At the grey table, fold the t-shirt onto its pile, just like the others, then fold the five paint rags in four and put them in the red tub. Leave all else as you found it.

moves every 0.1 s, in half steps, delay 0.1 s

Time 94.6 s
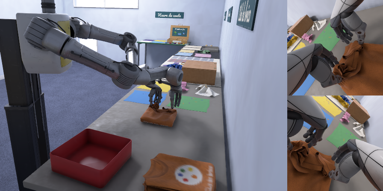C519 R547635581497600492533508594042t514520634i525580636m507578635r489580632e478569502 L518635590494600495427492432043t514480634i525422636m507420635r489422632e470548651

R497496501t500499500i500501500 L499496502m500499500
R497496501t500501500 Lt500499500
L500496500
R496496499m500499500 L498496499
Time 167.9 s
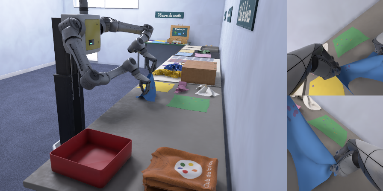C519 R504636645502600499594497466000t517542634i527554636m503551635r489551631e418601590 L514607688503600499404503527000t518455635i525448635m508446636r489448632e504539781

R494474487500498500500t504531485 Lt504467484
R493474489500496500500t504531485 Lt504467484
R493476489t504531485 Lt504467484
R493476489500498500500t504531485 Lt504467483
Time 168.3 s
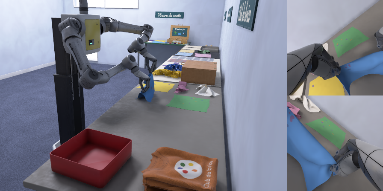C519 R503631643502600499595497468000t517542634i527554636m503551635r489551631e418599587 L514607688502600499404503527000t518455635i525448635m508446636r489448632e504539781

R493474489t504531485 Lt504467483
R495472492t504531485 Lt504467483
R496472494t504531485 Lt504467484
R494472493t504531485e511484487 Lt504467484
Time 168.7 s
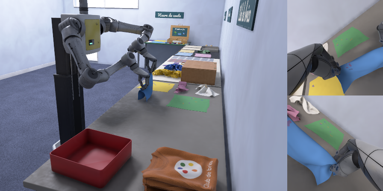C519 R502625640503600499595497468000t517542634i527555636m503551635r489551631e418597585 L514607688502600499404503527000t518455634i525448635m508446636r489448632e504539781

R494472493t504531485 Lt504467484
R495472492t504531485 Lt504467483
R495474492t504531485 Lt504467483
R494474493t504531485 Lt504467483
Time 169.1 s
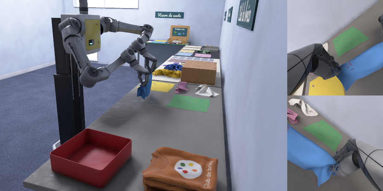C519 R501618639503600499595497468000t517542634i527555636m503551635r489551631e420594582 L514607688502600499404503527000t518455635i525448635m508446636r489448632e504539781

R495472496500498500500t504531485 Lt504467484
R496472499500496500500t504531485 Lt504467484
R496474499500496500500t504531485 Lt504467483
R497476497500496500500t504531485 Lt504467483
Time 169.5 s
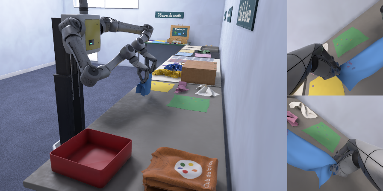C519 R500612638503600499595497470000t517542634i527555636m503551635r489551631e421592581 L514607688503600499404503527000t518455635i525448635m508446636r489448632e504539781

R497474497500496500500t504531485 Lt504467483
R497478497500496500500t504531485 Lt504467484
Rt504531485 Lt504467484
Rt504531485 Lt504467484
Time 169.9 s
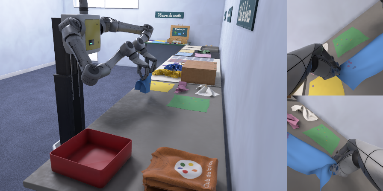C519 R500607637503600499596497473000t517542634i527555636m503551635r489551631e422590580 L514607688503600499404503527000t518455634i525448635m508446636r489448632e504539781

Rt504531485 Lt504467483
Rt504531485 Lt504467483
R497500501t504531485 Lt504467483
Rt504531485 Lt504467484
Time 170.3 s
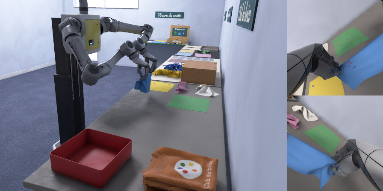C519 R500607637502600499596497473000t517542634i527555636m503551635r489551631e422590580 L514607688502600499404503527000t518455634i525448635m508446636r489448632e504539781

Rt504531485 Lt504467484
Rt504531485 Lt504467483
Rt504531485 Lt504467483
Rt504531485 Lt504467483
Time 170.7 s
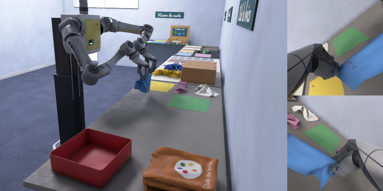C519 R500607637502600499596497473000t517543634i527555636m503551635r489551631e422590580 L514607688503600499404503527000t518455634i525448635m508446636r489448632e504539781

Rt504531485 Lt504467484
Rt504531485 Lt504467484
Rt504531485 Lt504467483
Rt504531485 Lt504467483 B500496500
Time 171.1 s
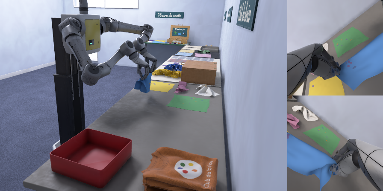C519 R500607637502600499596497473000t517543634i527555636m503551635r489551631e422590580 L514607688503600499404503527000t518455635i525448635m508446636r489448632e504539781

Rt504531485 Lt504467483 B500489500
Rt504531485 Lt504467484 B500482500
Rt504531485 Lt504467484 B500474499
Rt504531485 Lt504467483 B500467499
